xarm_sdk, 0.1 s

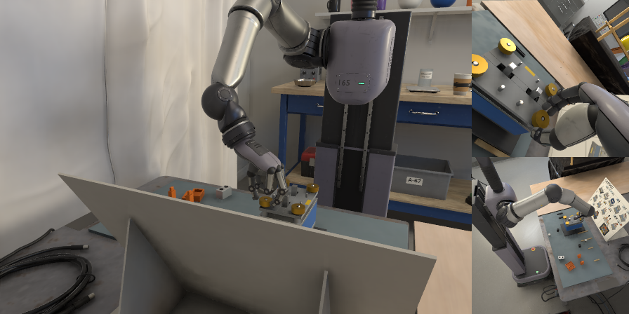R 544 -78 874, 0 0 -100, 13 99 0, 28, tips 12 19 104, 19 60 106, 5 60 106, -8 34 55. Base. Camera 1098 141 1146, -85 -43 -31, -45 89 0
arm.set_servo_cartesian([543.5, -78.0, 873.9, -179.9, 0.1, 172.6])
arm.set_gripper_position(300)
arm.move_thumb(12.5, 18.9, 104.4)
arm.move_index(19.4, 59.8, 105.8)
arm.move_middle(5.3, 60.0, 105.7)
arm.move_ring(-8.2, 33.7, 55.3)
base.move(0.0, 0.0, 0.0)

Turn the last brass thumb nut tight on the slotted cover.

arm.set_servo_cartesian([543.0, -78.3, 870.7, -180.0, 0.1, 176.7])
arm.set_gripper_position(296)
arm.move_thumb(12.6, 18.9, 104.4)
arm.move_index(19.9, 59.1, 105.8)
arm.move_middle(5.4, 59.4, 105.7)
arm.move_ring(-8.2, 33.4, 54.9)
base.move(0.1, -0.1, 0.0)
